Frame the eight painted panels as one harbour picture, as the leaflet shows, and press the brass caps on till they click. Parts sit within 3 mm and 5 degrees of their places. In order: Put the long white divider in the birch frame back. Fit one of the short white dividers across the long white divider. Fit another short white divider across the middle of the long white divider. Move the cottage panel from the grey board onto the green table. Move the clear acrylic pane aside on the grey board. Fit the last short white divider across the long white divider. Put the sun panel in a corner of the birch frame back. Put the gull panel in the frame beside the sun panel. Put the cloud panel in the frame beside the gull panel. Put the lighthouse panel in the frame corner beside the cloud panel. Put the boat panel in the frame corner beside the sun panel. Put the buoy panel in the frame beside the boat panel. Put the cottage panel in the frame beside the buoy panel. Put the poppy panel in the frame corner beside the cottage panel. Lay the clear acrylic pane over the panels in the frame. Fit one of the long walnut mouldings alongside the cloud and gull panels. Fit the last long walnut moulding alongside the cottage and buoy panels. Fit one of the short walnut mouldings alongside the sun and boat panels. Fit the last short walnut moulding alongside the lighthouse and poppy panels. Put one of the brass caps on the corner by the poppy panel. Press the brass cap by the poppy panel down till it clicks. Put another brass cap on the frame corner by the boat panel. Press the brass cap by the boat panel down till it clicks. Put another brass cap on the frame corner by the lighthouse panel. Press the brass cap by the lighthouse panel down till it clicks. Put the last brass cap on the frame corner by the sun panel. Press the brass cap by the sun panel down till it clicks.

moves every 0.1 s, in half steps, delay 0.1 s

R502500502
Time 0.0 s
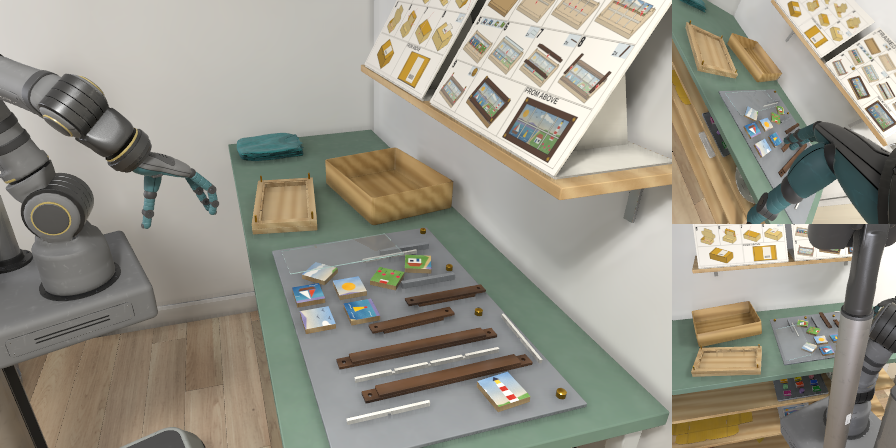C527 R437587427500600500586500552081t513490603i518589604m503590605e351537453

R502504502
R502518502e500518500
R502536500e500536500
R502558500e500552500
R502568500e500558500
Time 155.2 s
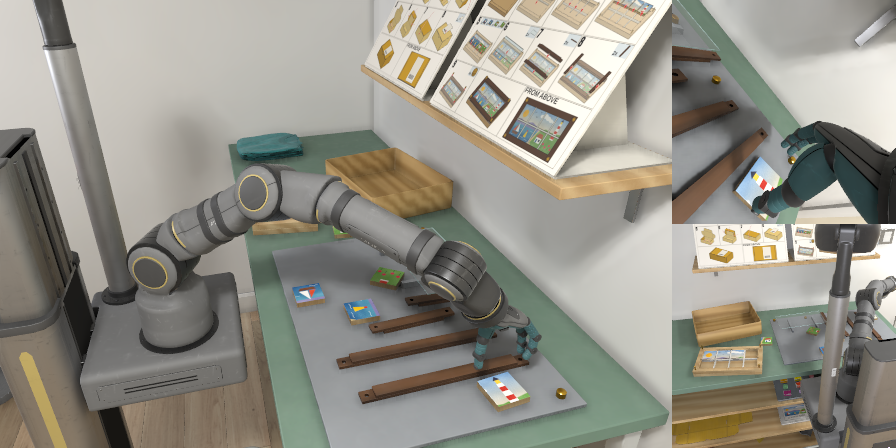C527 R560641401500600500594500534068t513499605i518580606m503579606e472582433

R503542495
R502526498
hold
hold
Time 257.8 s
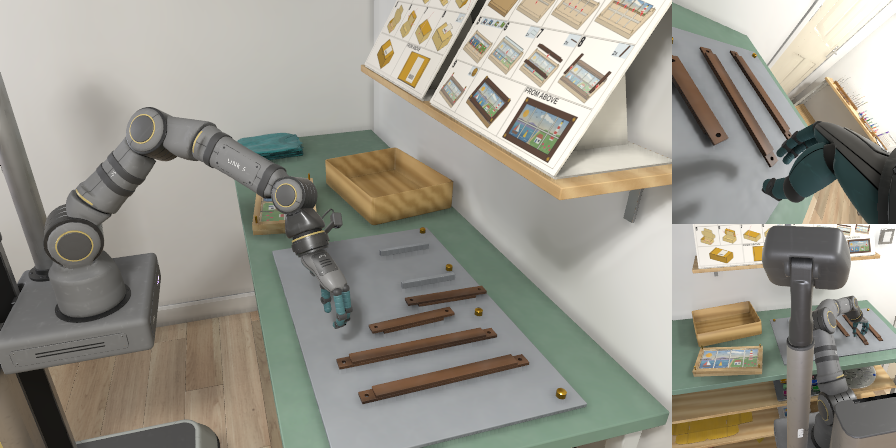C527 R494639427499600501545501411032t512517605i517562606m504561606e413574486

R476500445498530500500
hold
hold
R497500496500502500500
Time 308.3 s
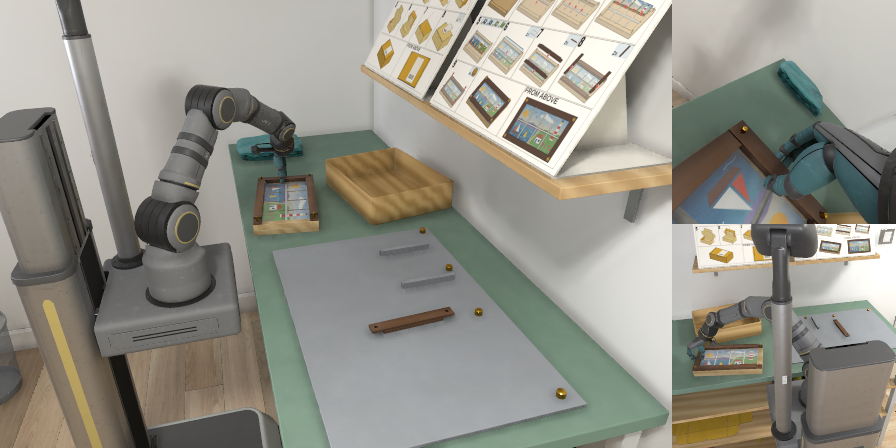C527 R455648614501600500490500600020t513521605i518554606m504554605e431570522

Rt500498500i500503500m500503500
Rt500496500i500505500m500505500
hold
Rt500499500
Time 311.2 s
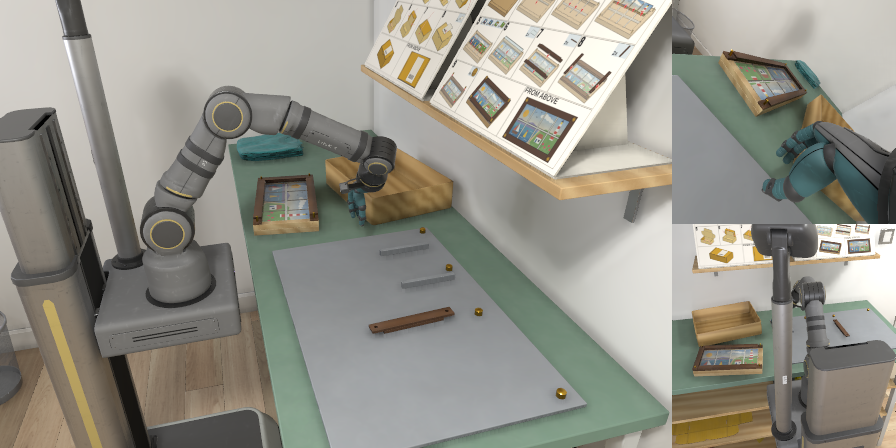C527 R509639523500600500471500596032t512517605i518562606m504562605e447565491

hold
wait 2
B500494500
B500484500
B500472500
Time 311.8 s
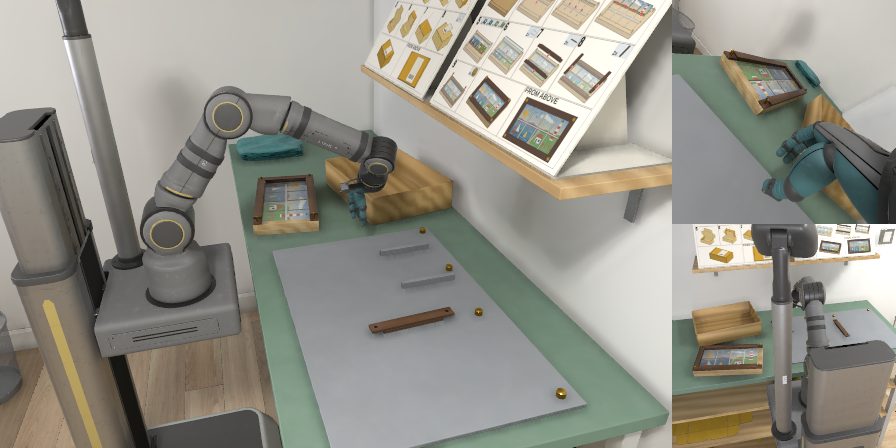C527 R510639523500600500471500596032t512517605i518562606m504562605e448565490

B500460500
B500450500
B500442500
B500436500
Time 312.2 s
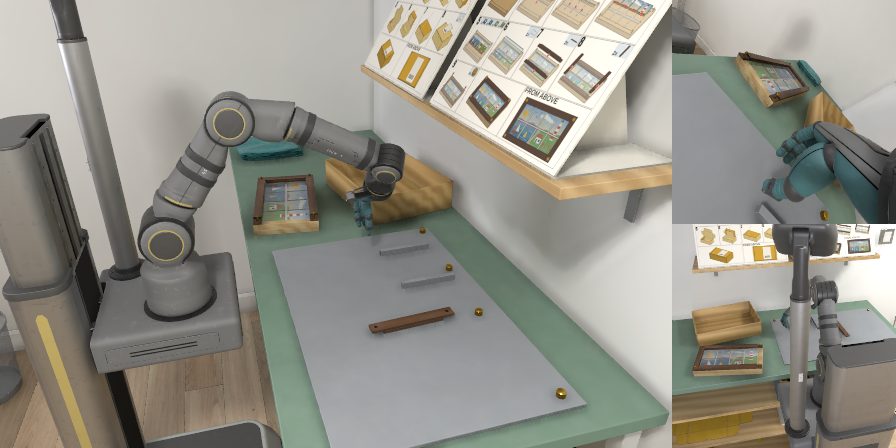C527 R513639509500600500471500596032t512517605i518562606m504562605e451565476

B500431500
B500428500
B500428500
B500430501
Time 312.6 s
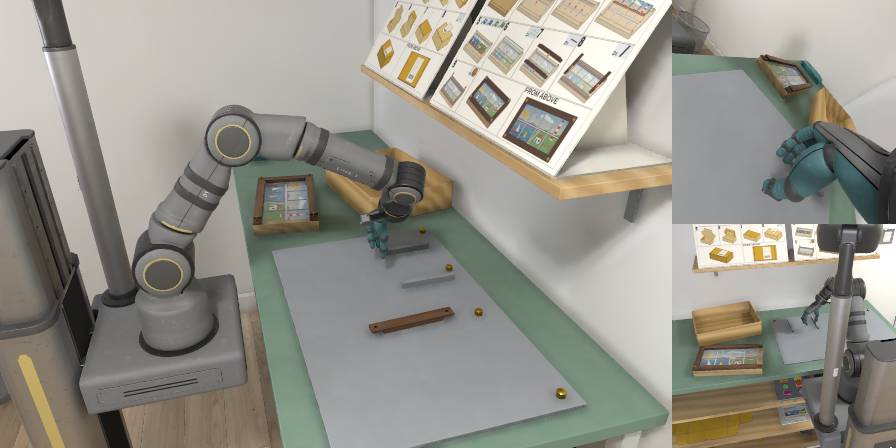C527 R519639482500600500471500596032t512517605i518562606m504562605e457565450

B500435501
B500441500
B500449500
B500458500
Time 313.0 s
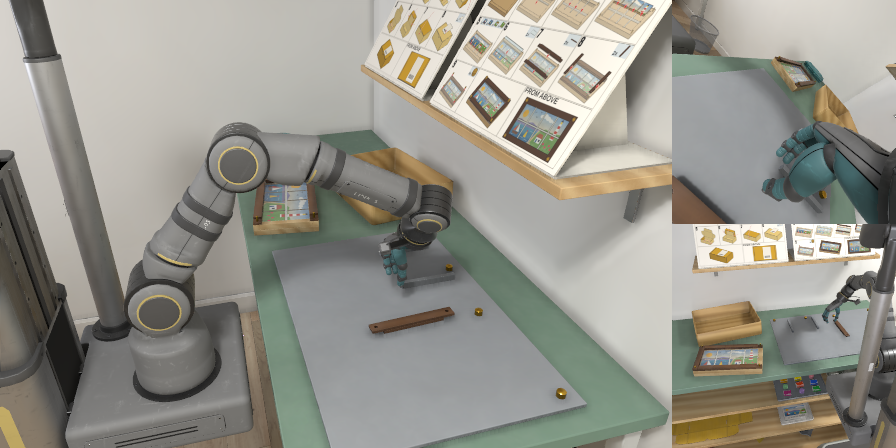C527 R526639456500600500471500596032t512517605i518562606m504562605e463565424

B500469500
B500481500
hold
hold
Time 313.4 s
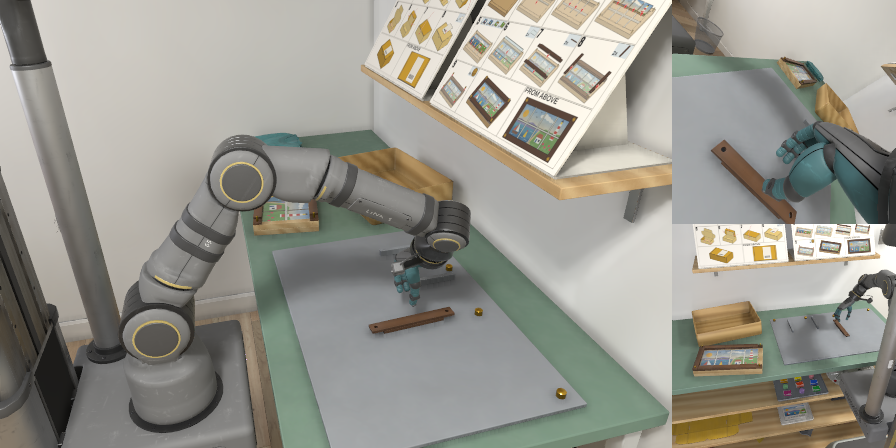C527 R529639443500600500471500596032t512517605i518562606m504562605e467565411

hold
hold
hold
R500508500
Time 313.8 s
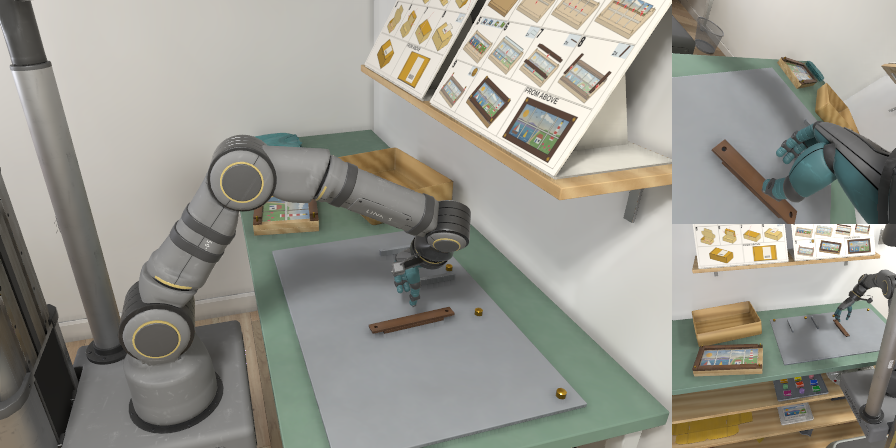C527 R529639443500600500471500596032t512517605i518562606m504562605e467565411

R500518500
R500536500
R500550500
R500552500
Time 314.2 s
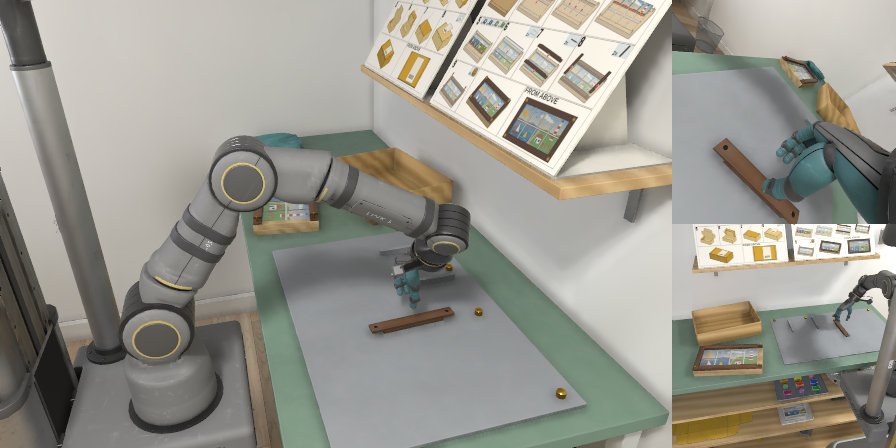C527 R529641443500600500471500596032t512517605i518562606m504562605e467565411

R500544500
hold
R500514500
hold
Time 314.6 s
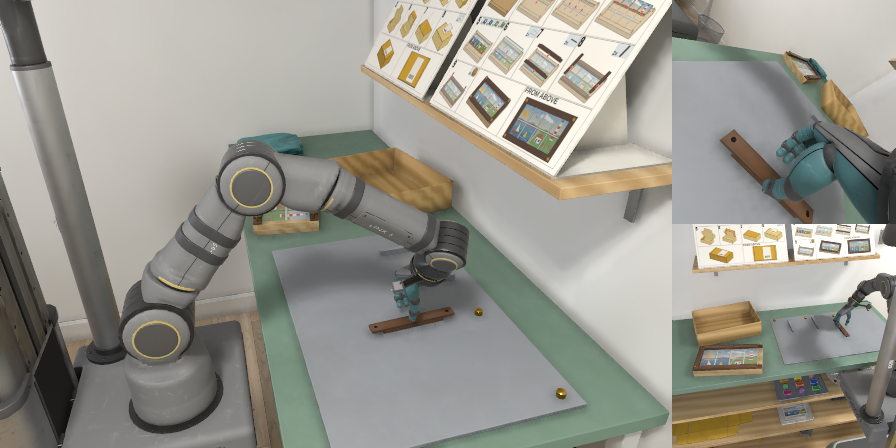C527 R529648443500600500471500596032t512517605i518562606m504562605e469567411

hold
hold
R502508498
R502518498
R502526498
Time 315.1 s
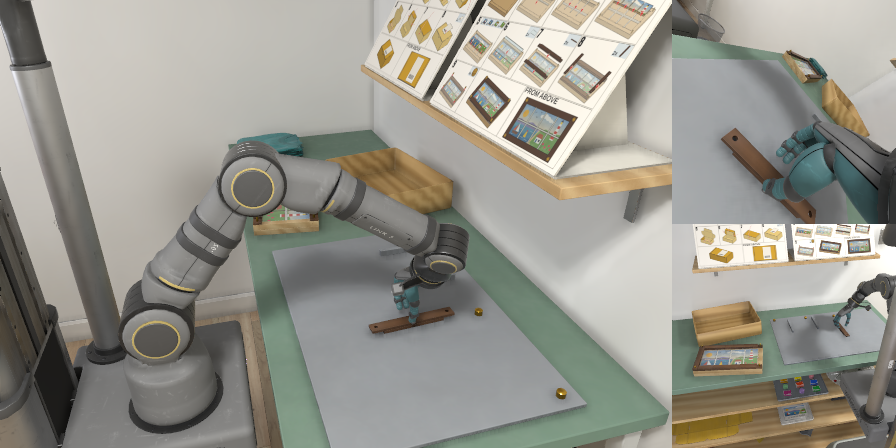C527 R529649443500600500471500596032t512517605i518562606m504562605e470567411

R502530500
R500522500
hold
hold
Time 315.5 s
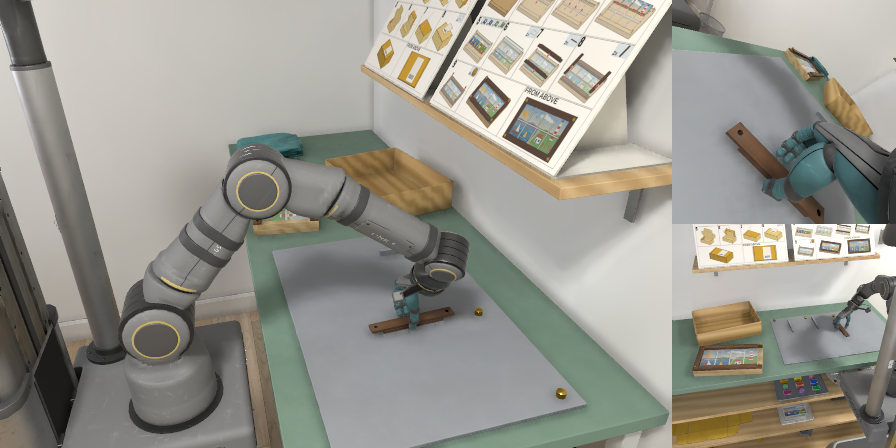C527 R529653443500600500471500596032t512517605i518562606m504562605e471568411

Rt500504500i500496500m500497500
Rt500507500i500493500m500495500
Ri500493500m500495500
Rt500506500i500493500m500495500
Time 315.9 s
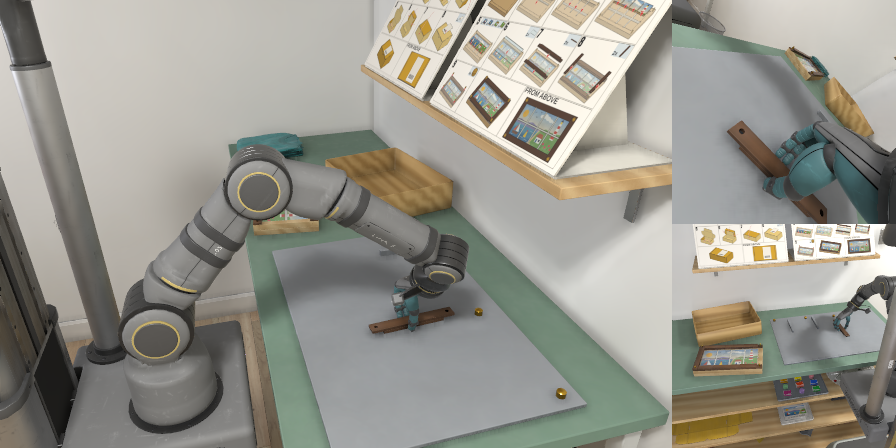C527 R529653443500600500471500596026t512520605i518558606m504559605e471569411

Rt500505500i500493500m500495500
Rt500500499i500498499m500495499
Rt501506498i499495498m500499499
Rt501513497i499492498m500498499
